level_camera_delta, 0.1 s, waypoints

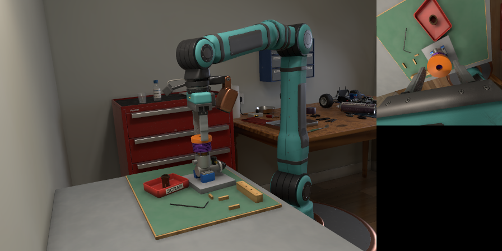R 20 210 887, 0 100 0, -20 0 98, 68. Camera 372, -2 20 98, 100 8 0

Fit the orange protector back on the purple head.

R500493500500501500500
